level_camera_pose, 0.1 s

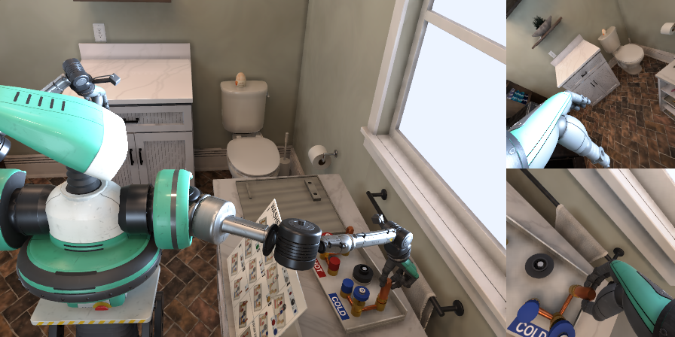R 447 957 829, -29 95 -10, 91 31 27, 21, tips 14 27 124, 24 62 125, 6 63 125, -10 40 63, -21 39 58. L -473 647 1224, 0 100 0, 6 0 -100, 96, tips 15 12 123, 21 -106 124, 4 -106 125, -13 -107 122, -28 -104 102. Base. Camera 1884, 3 56 83, 100 -4 0
R612739457471595490591531527021t500500500i500500500m500500500r500500500l500500500 L382662556500600500506500400096t500500500i500500500m500500500r500500500l500500500 B500500500

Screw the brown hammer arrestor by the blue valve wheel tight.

R612739457470595505594531483006t502512497i499493498m500491497r500500497l501500498
